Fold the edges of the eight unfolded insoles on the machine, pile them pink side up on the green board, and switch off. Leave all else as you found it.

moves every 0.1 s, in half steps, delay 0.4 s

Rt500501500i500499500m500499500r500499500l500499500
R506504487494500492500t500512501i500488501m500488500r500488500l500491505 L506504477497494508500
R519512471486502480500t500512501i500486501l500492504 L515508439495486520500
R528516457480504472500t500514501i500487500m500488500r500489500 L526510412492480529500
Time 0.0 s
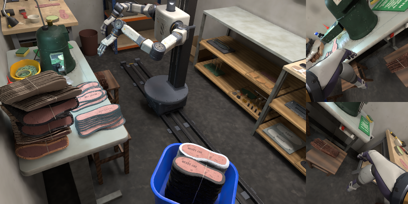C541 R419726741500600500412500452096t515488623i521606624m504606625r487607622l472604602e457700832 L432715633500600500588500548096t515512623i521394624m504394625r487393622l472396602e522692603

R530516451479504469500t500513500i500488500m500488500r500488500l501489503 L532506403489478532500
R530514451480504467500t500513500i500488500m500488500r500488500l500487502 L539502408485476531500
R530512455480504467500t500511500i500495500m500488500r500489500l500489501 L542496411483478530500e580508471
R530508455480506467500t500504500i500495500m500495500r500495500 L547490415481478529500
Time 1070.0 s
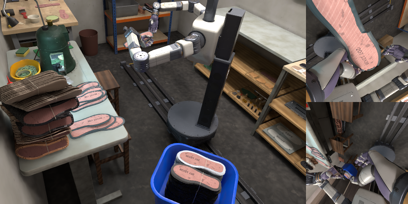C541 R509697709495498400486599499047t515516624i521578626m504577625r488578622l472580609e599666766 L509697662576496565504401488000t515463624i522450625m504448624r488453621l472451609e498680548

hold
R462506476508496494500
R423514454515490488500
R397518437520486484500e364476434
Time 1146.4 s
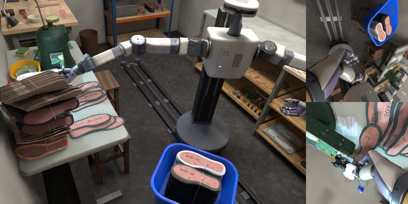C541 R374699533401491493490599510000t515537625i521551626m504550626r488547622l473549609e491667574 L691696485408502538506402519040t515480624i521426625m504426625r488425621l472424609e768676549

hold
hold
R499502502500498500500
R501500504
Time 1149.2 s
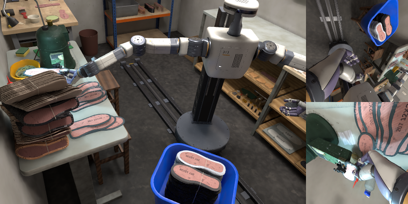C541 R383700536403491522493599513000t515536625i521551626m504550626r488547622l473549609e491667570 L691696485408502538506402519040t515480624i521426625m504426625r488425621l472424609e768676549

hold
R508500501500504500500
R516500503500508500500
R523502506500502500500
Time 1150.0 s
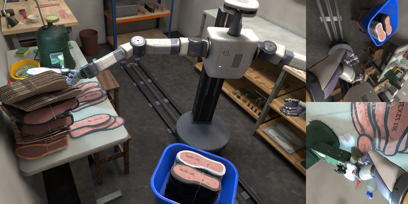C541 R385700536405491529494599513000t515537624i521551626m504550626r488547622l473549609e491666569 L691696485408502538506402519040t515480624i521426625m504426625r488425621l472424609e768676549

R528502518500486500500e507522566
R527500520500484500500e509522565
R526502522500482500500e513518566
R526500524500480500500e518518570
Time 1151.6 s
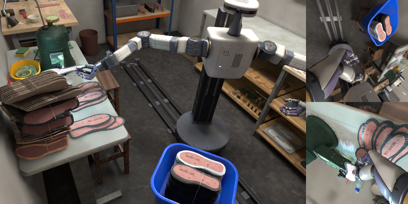C541 R404700547401491496490599510000t515536624i521551626m504550626r488547622l473549609e499675610 L691696485408502538506402519040t515480624i521426625m504426625r488425621l472424609e768676549

R518500485500514500500
R517502481500516500500
R517500481500518500500e487504464
R517502483500518500500e487502464
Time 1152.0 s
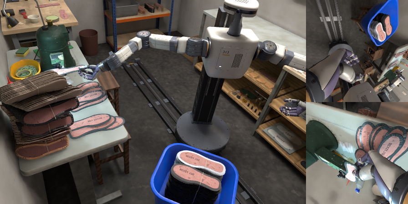C541 R408700547400491502491599511000t515536624i521551626m504550626r488547622l473549609e498675608 L691696485408502538506402519040t515480624i521426625m504426625r488425621l472424609e768676549

R517500483499516502500
R517502483500516500500
R515498482500516500500
R515502482500516500500
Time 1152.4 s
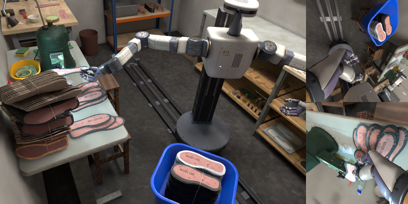C541 R411700544401491511492599512000t515536624i521551626m504550626r488547622l473549609e496675604 L691696485408502538506402519040t515480624i521426625m504426625r488425621l472424609e768676549

R513500481500516500500
R513502481500514500500
R512500483500514500500
R515502488500510500500
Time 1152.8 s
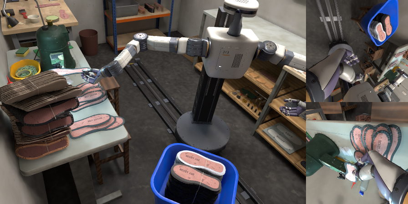C541 R415700541403491524493599512000t515536624i521551626m504550626r488547622l473549609e494673595 L691696485408502538506402519040t515480624i521426625m504426625r488425621l472424609e768677549

R515500495500506500500
R517500500
R515498505
R517500506
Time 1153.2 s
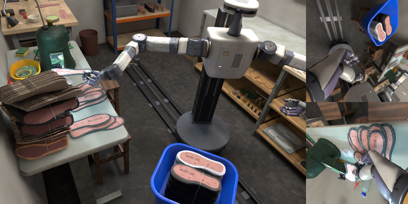C541 R417700538406490532494599513000t515536624i521551626m504550626r488547622l473549609e492672590 L691696485408502538506402519040t515480624i521426625m504426625r488425621l472424609e768677549

R514500507
R516500508
R514500509500498500500
R514500507
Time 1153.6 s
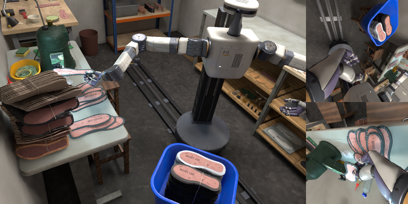C541 R420700538407490535495599513000t515536624i521551626m504550626r488547622l473549609e492671590 L691696485408502538506402519040t515480624i521426625m504426625r488425621l472424609e768677549

R513500506500498500500e503494516
R514500503
R513500498502502501500
R514498496500504500500
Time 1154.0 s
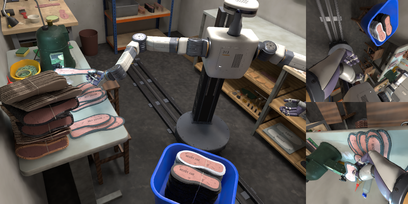C541 R423700539406491534495599513000t515536624i521551626m504550626r488547622l473549609e493672592 L691696485408502538506402519040t515480624i521426625m504426625r488425621l472424609e768677549

R514500496500504500500
R515500501
R516500503
hold
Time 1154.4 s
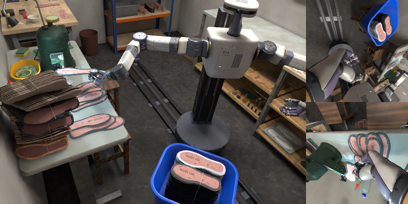C541 R426700540406490534495599513000t515536624i521551626m504550626r488547622l473549609e493671593 L691696485408502538506402519040t515480624i521426625m504426625r488425621l472424609e768677549

hold
hold
hold
hold
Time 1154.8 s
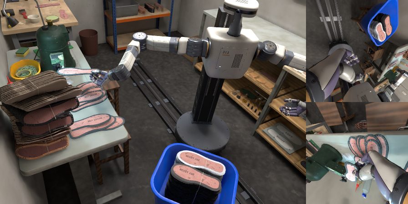C541 R428700540407490535495599513000t515536624i521551626m504550626r488547622l473549609e493671593 L691696485408502538506402519040t515480624i521426625m504426625r488425621l472424609e768677549

R516500491
R532498481e495484483
R546494476e495480483
R553488480e496484486
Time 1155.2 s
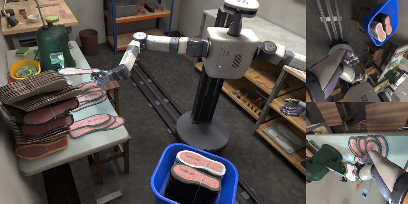C541 R429700540407490535495599513000t515536624i521551626m504550626r488547622l473549609e493671593 L691696485408502538506402519040t515480624i521426625m504426625r488425621l472424609e768677549

R561484483e497488490
R567480485500498500500t502516494e498484495
R558482480501488498500e498482499
R541488472501476498500e500488506
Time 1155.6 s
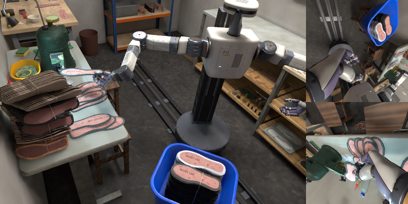C541 R435699537407490535495599513000t515536624i521551626m504550626r488547622l473549609e493668591 L691696484408502538506402519040t515480624i521426625m504426625r488425621l472424609e768677549

R522498461501462498500
R512504453501452498500
R512504447501446498500
R517506445501444498500
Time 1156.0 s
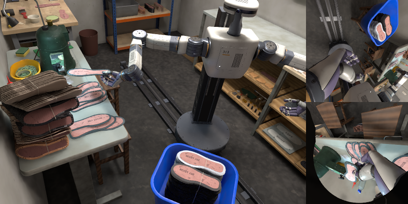C541 R446696534406491532495599513000t515537624i521551626m504550626r488547622l473549609e492666591 L691695485408502539506402519040t515480624i521426625m504426625r488425621l472424609e768676549

R528506444501444498500
R536506445501442498500
R544506446503442499500
R552504448503442499500e512500534
